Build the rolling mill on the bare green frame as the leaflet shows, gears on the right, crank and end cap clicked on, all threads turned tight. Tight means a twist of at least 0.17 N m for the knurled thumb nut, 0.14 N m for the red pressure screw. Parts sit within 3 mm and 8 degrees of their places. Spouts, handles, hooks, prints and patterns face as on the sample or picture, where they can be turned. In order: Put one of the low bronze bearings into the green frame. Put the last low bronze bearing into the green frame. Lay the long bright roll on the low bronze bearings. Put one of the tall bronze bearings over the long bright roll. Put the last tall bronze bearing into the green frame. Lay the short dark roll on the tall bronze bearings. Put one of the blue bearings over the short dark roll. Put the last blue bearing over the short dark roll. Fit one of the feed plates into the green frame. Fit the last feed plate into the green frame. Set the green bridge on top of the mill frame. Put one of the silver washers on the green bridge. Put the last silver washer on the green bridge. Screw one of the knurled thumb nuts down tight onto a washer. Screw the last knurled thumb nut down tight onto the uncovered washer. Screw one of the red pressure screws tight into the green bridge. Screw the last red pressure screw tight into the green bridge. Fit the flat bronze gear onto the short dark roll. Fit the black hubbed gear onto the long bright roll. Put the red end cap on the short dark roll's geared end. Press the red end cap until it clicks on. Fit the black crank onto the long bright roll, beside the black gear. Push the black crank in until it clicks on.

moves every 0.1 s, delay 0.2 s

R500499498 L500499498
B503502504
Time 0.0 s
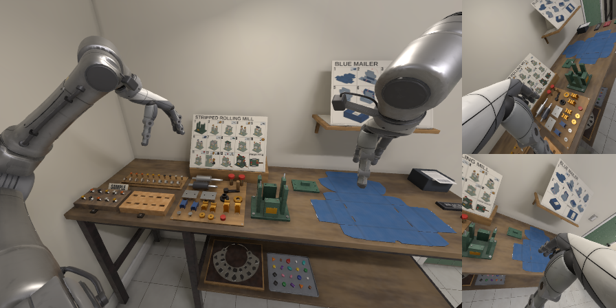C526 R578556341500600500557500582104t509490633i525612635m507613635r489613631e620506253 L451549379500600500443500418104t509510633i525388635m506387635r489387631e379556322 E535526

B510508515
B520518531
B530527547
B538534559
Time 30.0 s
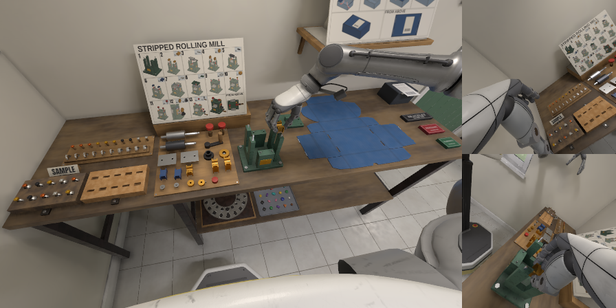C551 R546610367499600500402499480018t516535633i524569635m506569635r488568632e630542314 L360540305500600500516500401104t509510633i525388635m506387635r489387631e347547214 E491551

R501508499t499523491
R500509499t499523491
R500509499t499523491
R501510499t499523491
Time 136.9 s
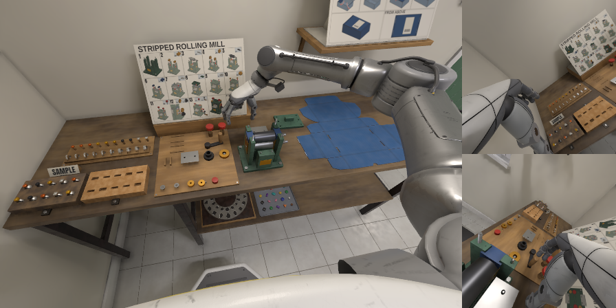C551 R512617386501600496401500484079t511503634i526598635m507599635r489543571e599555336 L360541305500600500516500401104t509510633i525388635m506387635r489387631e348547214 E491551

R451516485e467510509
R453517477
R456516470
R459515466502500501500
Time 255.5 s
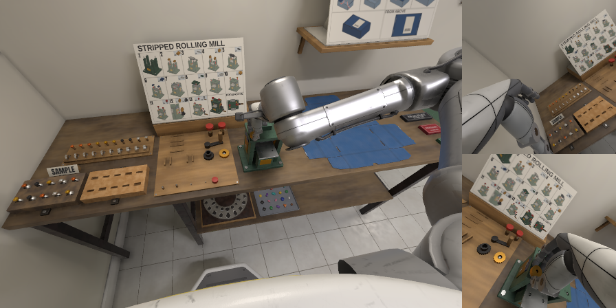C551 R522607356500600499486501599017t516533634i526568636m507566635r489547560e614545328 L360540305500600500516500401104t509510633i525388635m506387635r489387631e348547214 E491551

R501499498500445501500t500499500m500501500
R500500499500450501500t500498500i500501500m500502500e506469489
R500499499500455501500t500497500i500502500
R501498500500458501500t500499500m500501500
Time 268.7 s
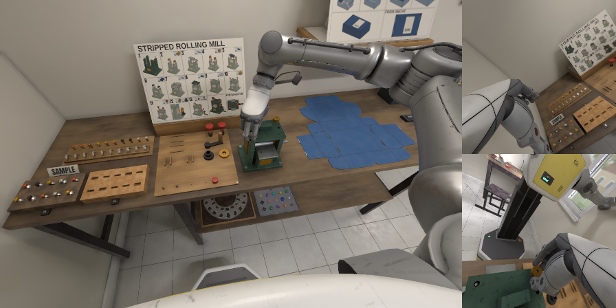C551 R521608356498600500452500412021t515532634i526569636m507569635r489543571e603547334 L360540305500600500516500401104t509510633i525388635m506387635r489387631e347547215 E491551

R502500499500509498500t501510497i499494498m500497498r500501499e501493500
R503500499500544498500t502520494i498489496m500494496r500500497
R504499499500557500500t503525491i497487495m499491495
R504499499500559500500t502523492m499492497r500500497e546493476
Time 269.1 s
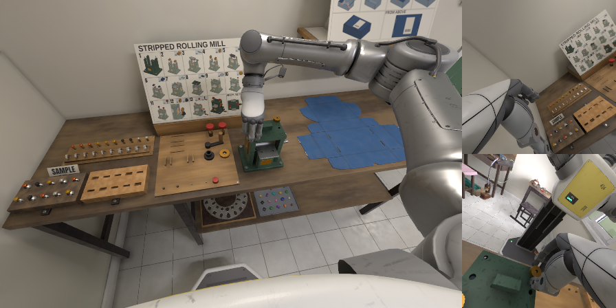C551 R521607356500600500483500401018t516533634i526567636m507566635r489544570e594546339 L360540305500600500516500401104t509510633i525388635m506387635r489387631e348547215 E491551

R503499498500559500500t502523492r500500497e545487473
R502499498500559500500t502522493r500500497
R503499498501558500500t502522493r500501497
R503500498501555501500t502522493r500501497
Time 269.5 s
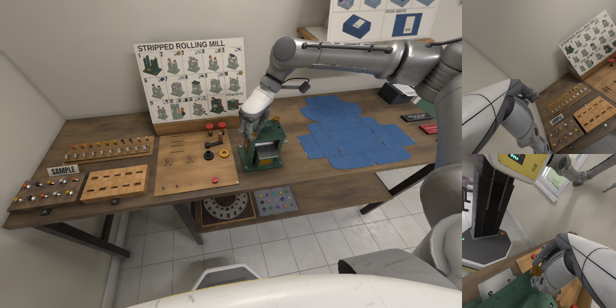C551 R521608356501600500417501445016t516534634i526567636m506565634r489543566e611542330 L360540304500600500516500401104t509510633i525388635m506387635r489387631e348547215 E491551

R502499497501549501500t502522492i498486495r500501497
R501499497500545501500t501521492i498485495r500501497e517505485
R501500497500545501500t501521492e513523490
R500500496501547501500t501521492r500501499
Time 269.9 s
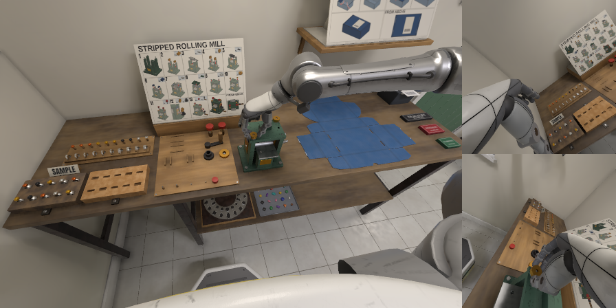C551 R522608357501600500401501515016t516534634i526567636m506565635r489545562e623536320 L360540305500600500516500401104t509510633i525388635m506387635r489387631e347547215 E491551

R500499496501551501500t501521492r500502499
R499499497501555500500t501521493
R499499498501558500500t501521493
R499499498501559500500t501521493e457523533
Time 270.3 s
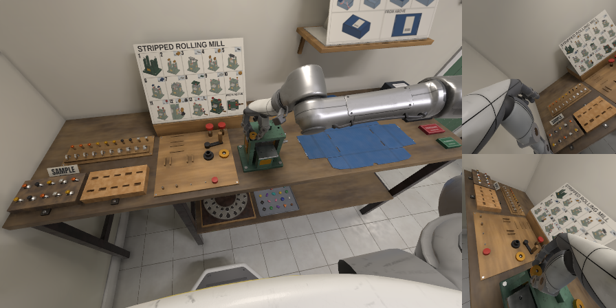C551 R521608356500600499433501574015t516535634i526567636m506565635r489547560e626546318 L360540305500600500516500401104t509510633i525388635m506387635r489387631e347547215 E491551

R499499498502543500500t500513496i498491497m500495498
R499499498502500499500t500502500i500499500m500499500
R500499498501462499500t500500499i500501500m500501500
R501499498500444500500t500500499i500501500m500501500
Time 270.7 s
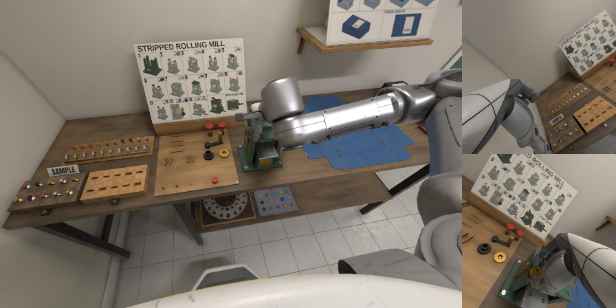C551 R521608356500600500491500600016t516534634i526567636m506565634r489547560e614555328 L360540305500600500516500401104t509510633i525388635m506387635r489387631e348547215 E491551

R501499498500443501500i500501500m500501500e528474476 Le500499500
R500499499500446501500t500499500m500501500
R500499499500449501500t499497501i500503500m500503500e502463495
R501499500499453501500t499497500
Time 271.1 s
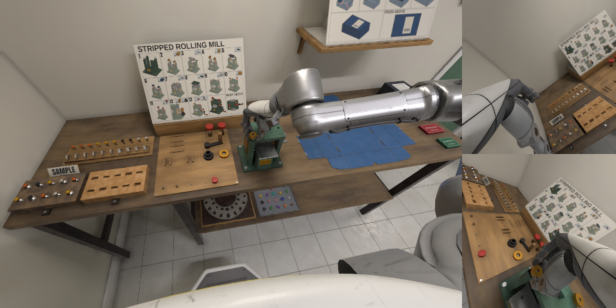C551 R521608356501600500426501567020t516533633i527570636m505568635r489547560e625549319 L360540305500600500516500401104t509510633i525388635m506387635r489387631e347548215 E491551

R501497501500455501500m500502499
R501498501500455501500m501501500r500499502e484503515
R500499499500449500500i499500499r500499505e478524522
R500499498499443500500t500500501m501501501r500499506
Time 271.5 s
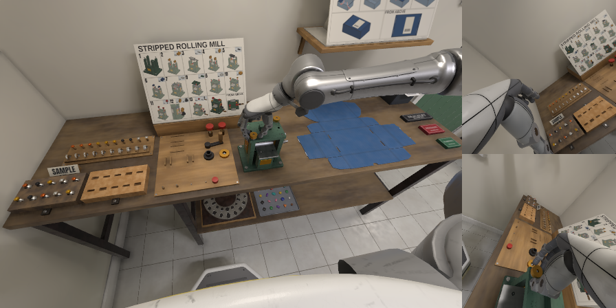C551 R522608357501600501400501508026t515530633i527573636m505571634r489547560e624536319 L360540305500600500516500401104t509510633i525388635m506387635r489387631e348547215 E491551

R500498498499440500500r500499506
R500498498499441499500i500497500m500498500r500498507
R500499498499441499500t501504500i500496500m500495500e450513531
R500499499499440498500t501505500i500496500
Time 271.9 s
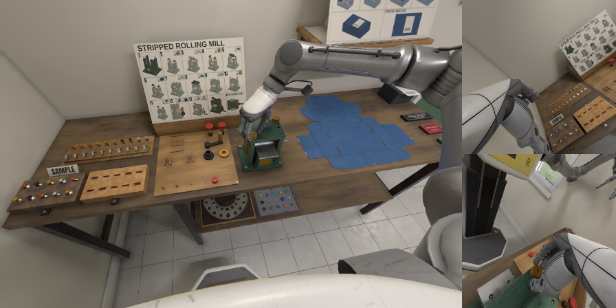C551 R521607356499600501424500435026t515529634i526572635m507572635r489545568e614544328 L360540305500600500516500401104t509510633i525388635m506387635r489387631e347547215 E491551

R501499499500440498500t501505500i500495500m500495500e448504524
R501499499500454498500t500499500m501500500e460498517
R502499499500495498500t501506498i499498499m500498499r500500499e491494503
R503500499500535498500t502515495i498494498m500494497r500500497
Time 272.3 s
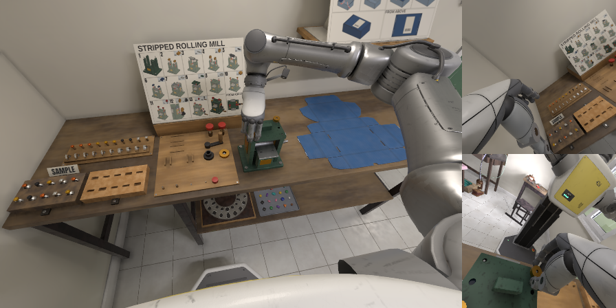C551 R521607356498600500494500400019t515532635i526568636m507567636r489544572e595548338 L360540305500600500516500401104t509510633i525388635m506387635r489387631e348547215 E491551

R504500499500555499500t502523492i498490496m499490495e540494482
R504499499500559500500t502523492i498489496r500500497e545493478
R503499498500560500500t502522493r500500497e547490473
R502499497500559500500t502522493m500491497r500500497
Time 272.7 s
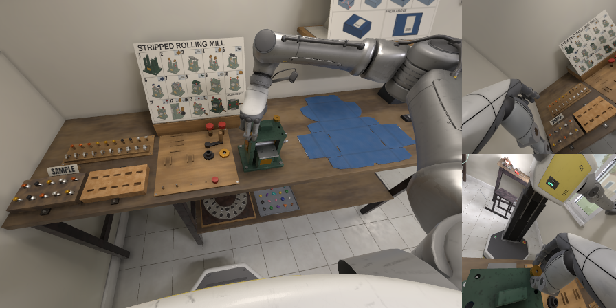C551 R521607356500600500451500413016t516534634i526568635m506565634r489544569e600544336 L360539304500600500516500401104t509510633i525388635m506387635r489387631e348546215 E491551

R503499498500558500500t502522493r500501497
R503500498500556500500t502522493r500501497e532482473
R502500497501552501500t501521493r500501497
R501499496501546501500t501521492r500501497e519500483
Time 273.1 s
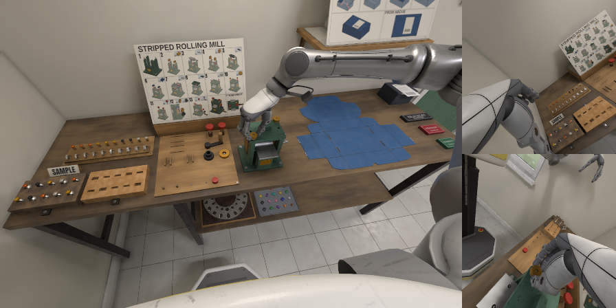C551 R521608357501600500403501476016t516535634i525568635m507565635r489545565e617540325 L360540304500600500516500401104t509510633i525388635m506387635r489387631e347548215 E491551

R501500496500545501500t501521492r500501497e515521488
R500500497500547501500t501521493r500501498e508531495
R500499496501550501500t501521493
R499499497501553501500t501521493
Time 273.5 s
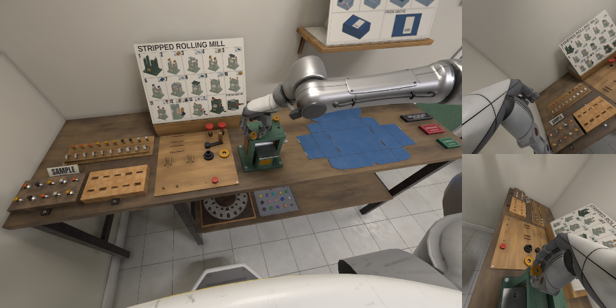C551 R522608356501600499409502541016t516535634i525568635m507566635r489546561e626539318 L360540305500600500516500401104t509510633i525388635m506387635r489387631e347547215 E491551

R499500497501557501500t501521493
R499499498501560500500t501521493e462526531
R498499498501556500500t501521493
R498498499502537499500t501521493
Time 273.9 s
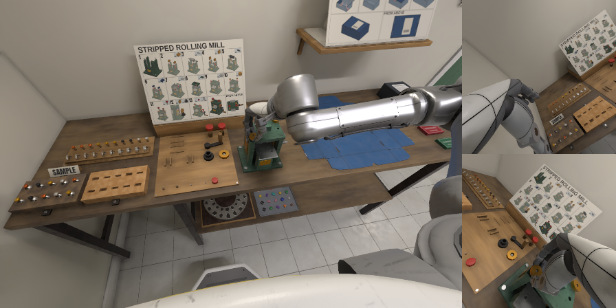C551 R521609356500600499461501592016t516535634i525568635m507566635r489546560e622553321 L360541305500600500516500401104t509510633i525388635m506387635r489387631e347548215 E491551

R499498499t500521493
Rt500521493
Rt500521493
R500499499500497500500t500516495i499491498m500493497
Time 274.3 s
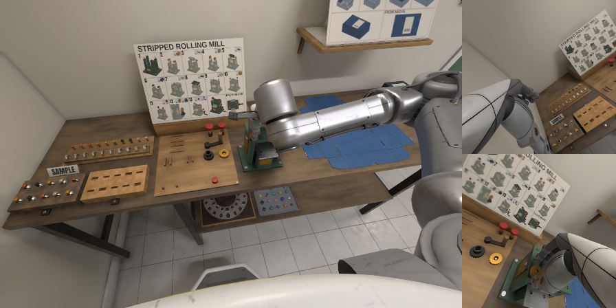C551 R521608356500600500503500600016t516534634i525568635m507565635r489546560e611557330 L360540305500600500516500401104t509510633i525388635m506387635r489387631e347547215 E491551

R499499499500478500500t500505498i500497499m500498499e519493488
R499499499500457501500t500499500i500501500m500501500
R500499499500444501500
R501499499500442501500i500501500m500501500e534474473
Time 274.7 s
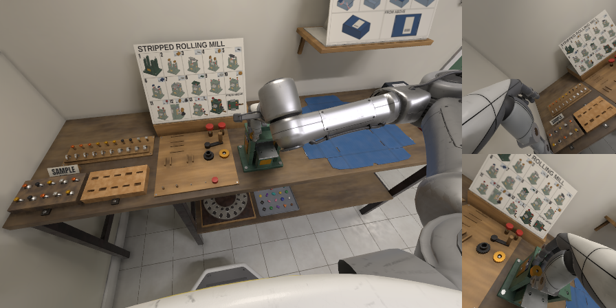C551 R521608356501600499483501599018t516533634i526568635m506566635r489546560e613556328 L360540305500600500516500401104t509510633i525388635m506387635r489387631e348548215 E491551

R501499499500444501500t500499500i500501500
R500499499500448502500t500497500i500503500m500502500e507465491
R500498500499452502500
R501498501500454501500i500501500
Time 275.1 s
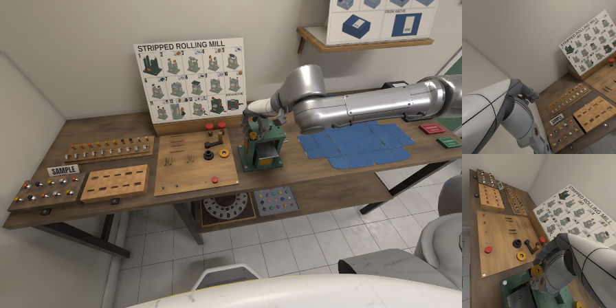C551 R521608356502600500418502557021t515532634i526570635m506569635r489546560e626546318 L360540305500600500516500401104t509510633i525388635m506387635r489387631e347547215 E491551

R501498501500454501500i500499500m500501500r500500501e484494514
R501499499499450500500m500502500r500498505e480519520
R500498498499444500500r500499506
R500499497498441500500r500499506
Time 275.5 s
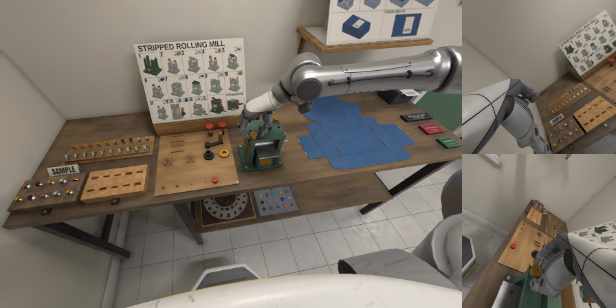C551 R522608357501600501400501495025t515530634i526572635m506570635r489546561e623536320 L360540305500600500516500401104t509510633i525388635m506387635r489387631e347547215 E491551

R499498498499440500500t500502500i500499500m500498500r500499507
R499499498499440499500t501505500i500495500m500495500e449513531
R500498498499440498500
R501498498500440498500t501504500i500495500m500495500
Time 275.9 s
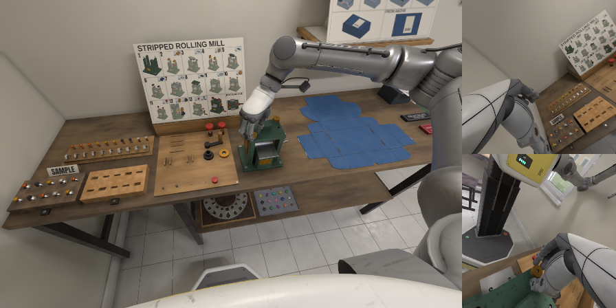C551 R521608356499600501435500424024t515531634i526571635m506570635r489544570e610546330 L360540305500600500516500401104t509510633i525388635m506387635r489387631e347547215 E491551

R501499498500448498500t500505499i499497499m500498499e456500519
R501499499500487498500t502518494i499492497m500493496r500500497e484493506
R502499499500529498500t503530488i498486495m500488494
R503499498500553499500t504532486i497484494m500487494r500500497e537496485
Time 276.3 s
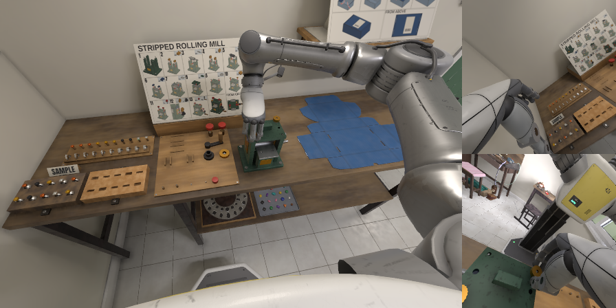C551 R521608356499600500503500400018t516533634i526568636m506567635r489544572e593548339 L360540304500600500516500401104t509510633i525388635m506387635r489387631e348548215 E491551

R503499498500558500500t503532486i497483494m499486494r500500497
R503499497500559500500t503532487r500500497e546489474
R502499497500559500500t503531487r500500497
R502499498500558500500t503531486r500501497
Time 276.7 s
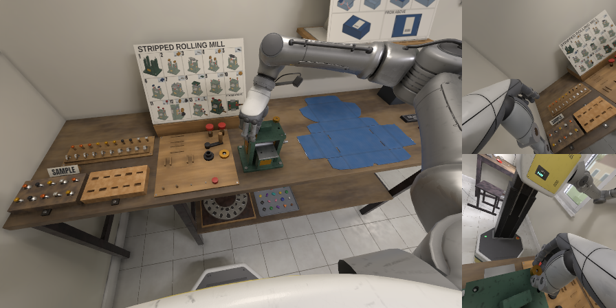C551 R521608356500600500437501422015t516535634i526568635m506565634r489544567e604546334 L360540304500600500516500401104t509510633i525388635m506387635r489387631e347548215 E491551

R502499498500557501500t503532486r500501497e532480473
R502499498501553501500t503532486r500501497
R501499497501548501500t503531487r500501497e520498482
R500499496500545501500t503531486i496482493e517521487
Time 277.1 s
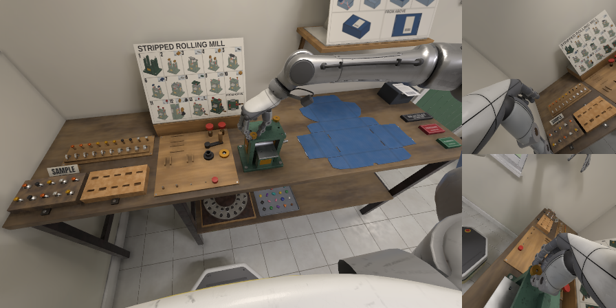C551 R521608357501600500400501492015t516535634i527567635m505565634r489545563e620538323 L360540305500600500516500401104t509510633i525388635m506387635r489387631e347547215 E491551

R500500497500547501500t503531486r500501498
R500499497501549501500t503531486r500501499
R499499497502553500500t503531486
R499499498501557500500t503531486
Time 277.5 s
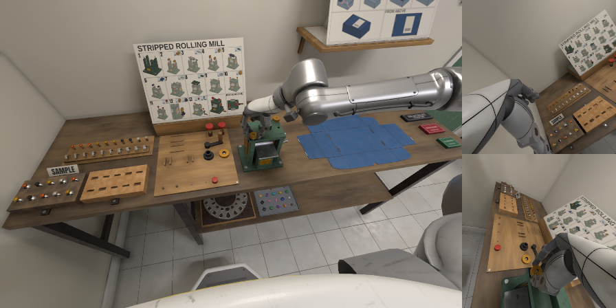C551 R521608356501600499416501554015t516535634i526568635m505565634r489546560e626542317 L360540305500600500516500401104t509510633i525388635m506387635r489387631e347547215 E491551

R499499499501560500500t503531486
R499499499501555500500t502525490i497486495m500490496e455518533
R499498499501519499500t501510497i499494498m500496498
R499499499501477499500t500501500i500501500m500501500
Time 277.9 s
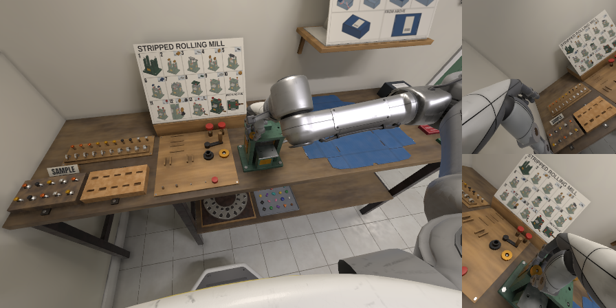C551 R521608356499600499479501598015t516535634i526568635m505565634r489547560e619554324 L360540305500600500516500401104t509510633i525388635m506387635r489387631e347547215 E491551

R501499499501451500500t500501500
R502499499501444501500t500500499i500501500m500501500
R501499499500443501500i500501500m500501500
R500499499499443501500t500503499i499498499m502500500r500497511e507460491
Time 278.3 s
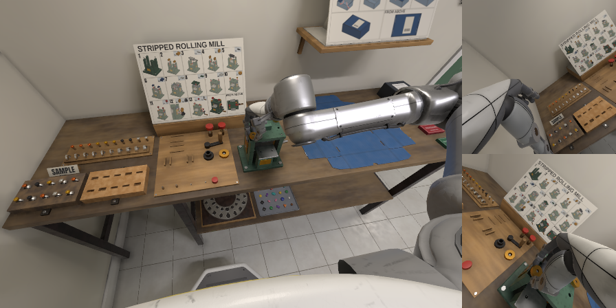C551 R521608356501600500450501586019t516533634i526570635m505567635r489547560e621553323 L360540305500600500516500401104t509510633i525388635m506387635r489387631e347548215 E491551

R500499499499447501500t501516496i499491498m502494498r500497509e495453501
R501497501500453501500t503527491i498486496m501487495r500499504
R501498501500456501500t504532487i498484495m499484493r500500497
R500498500500453500500t503531487m499484492e480509519
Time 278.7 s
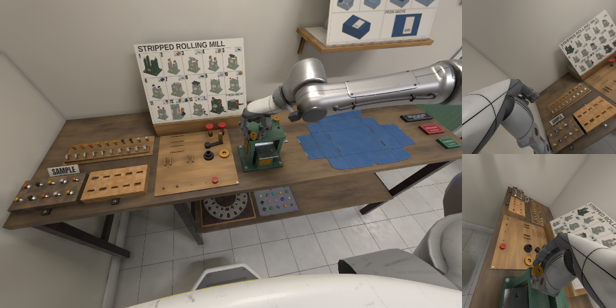C551 R522609356501600500404501527017t516535633i526568635m507568635r489544569e626539318 L360540305500600500516500401104t509510633i525388635m506387635r489387631e347548215 E491551

R499497499499459501500t503530487i497484494r500501497
R499498499499492500500t503530487r500501497
R500498499500528499500t503530487m500485493r500501497e508488491
R501498498500544499500t503531487r500501497
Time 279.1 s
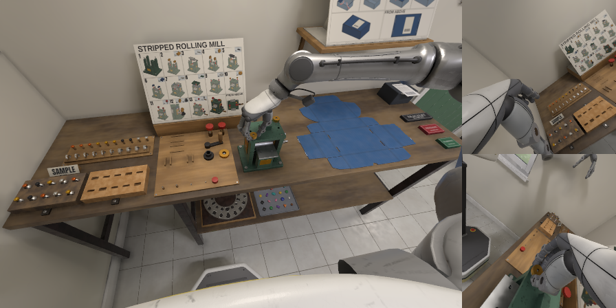C551 R521608356500600500404500472015t516536634i526568635m506567634r489544564e619538323 L360540305500600500516500401104t509510633i525388635m506387635r489387631e347548215 E491551

R500498497500545501500t503530487
R499498497500546501500t503530487r500501498e514530490
R499498498500551501500t504531487r500501499e511548495
R500498499501556501500t504531487
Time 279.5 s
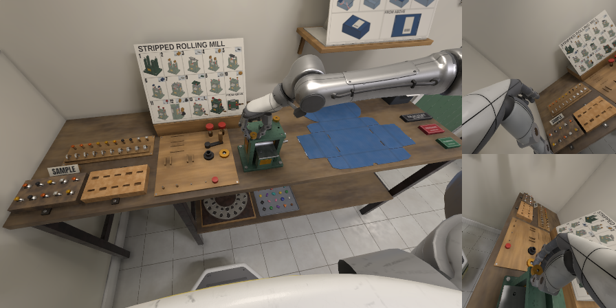C551 R522608356501600499404501529016t516536634i526568635m506567635r489546561e624535319 L360540305500600500516500401104t509510633i525388635m506387635r489387631e347548215 E491551

R499498499502558500500t504531487
R499498499502558500500t504531487
R499498500501557500500t504531487
R499497500501549500500t504531487e456509531
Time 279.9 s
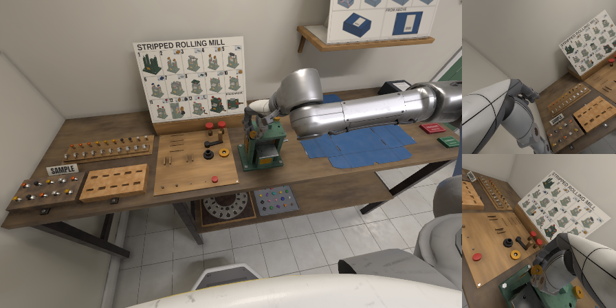C551 R521607356501600499450501587016t516536634i526568635m506567635r489546560e624550320 L360539305500600500516500401104t509510633i525388635m506387635r489387631e347546215 E491551

R500497500502529500500t504531487
R500497500502511499500t504531487
Rt504532486
Rt504531487i498485495
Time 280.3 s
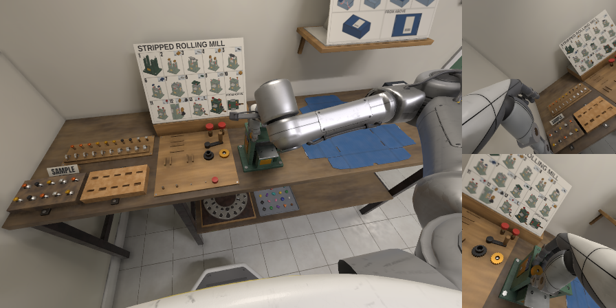C551 R521608356500600500502500600016t516535634i526568635m506567635r489546560e611556330 L360540305500600500516500401104t509510633i525388635m506387635r489387631e348547215 E491551

R501499499500500500500t504531487
Rt504531487
Rt504531487
Rt504531487m499484493
R501499499t504531487
Rt504531487
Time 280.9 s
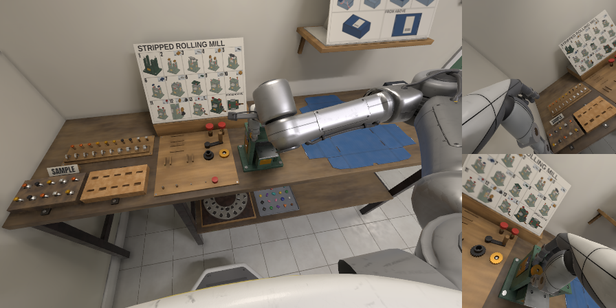C551 R521608356500600499503500600015t516536634i527568635m506567635r489546560e610556330 L360540305500600500516500401104t509510633i525388635m506387635r489387631e347547215 E491551

Rt504531487
Rt504531487
R501499499500498500500t503525490i497488496m500488494
R501499500500481500500t501510497i499495499m500495498
R501498500500461501500t500499500i501500500m501500500
R502498500500448501500i501501500m500501500e540482470
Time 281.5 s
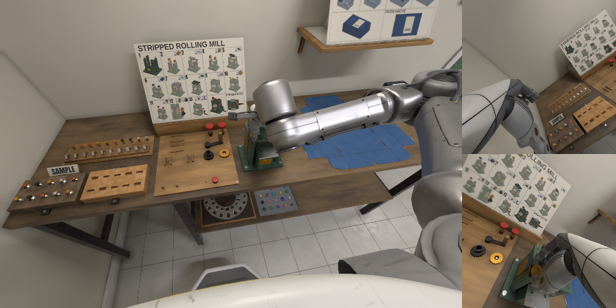C551 R521608356501600500502500600015t516536634i526568635m505567635r489546560e610556330 L360540305500600500516500401104t509510633i525388635m506387635r489387631e347547215 E491551

R502498500500444501500i500501500
R502498500500445501500t500500499i500501500m500501500
R501499499500446501500t500498500i500503500m500503500
R501499500500449502500t500497500i500504500m500504500e500462497
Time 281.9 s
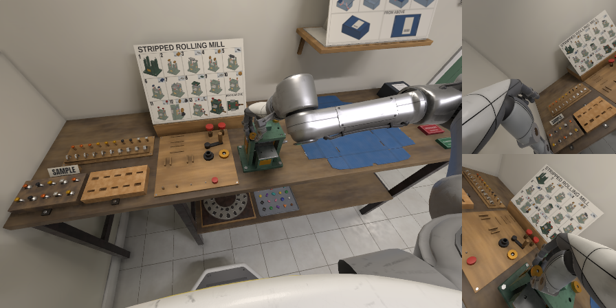C551 R521609356502600499442502582019t516533634i527570635m505568635r489546560e623551321 L360541305500600500516500401104t509510633i525388635m506387635r489387631e347548215 E491551

R501498500499453502500i500502500
R501497501499455501500t500498500m500501500r500499502e485485512
R500498500499453500500i499499500m501499500r500498505
R499498498499455501500t500501501i499497500m502498500r500497511
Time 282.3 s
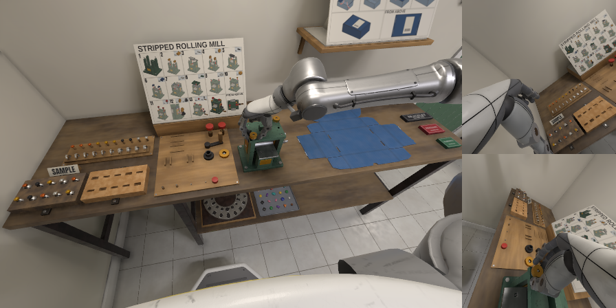C551 R522608356501600500403501524026t515531634i527573635m505572635r489546560e625537318 L360540305500600500516500401104t509510633i525388635m506387635r489387631e347547215 E491551

Rt500503501i499495500m501495500
R500498497499494501500t501504500i499495500
R501499498499505500500t501505500i500495500m500495500
R502499498500508500500t501511497i499495498m500496498
